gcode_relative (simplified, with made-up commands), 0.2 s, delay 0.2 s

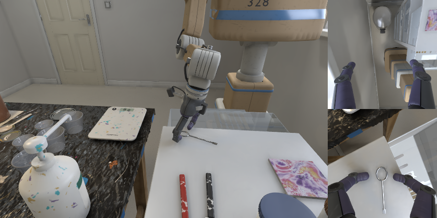R 441 -315 156, -7 -17 -98, -88 48 -2, 50, tips 0 -37 130, 0 30 131. L 455 280 416, 0 0 -100, 0 -100 0, 126, tips 0 75 146, 0 -74 147. Camera 914 -324 514, -87 -10 -49, -11 99 -1

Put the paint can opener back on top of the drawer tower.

T1 G91 G1 X0.0 Y0.0 Z0.0 A0.0 B0.0 C0.0 S42.1
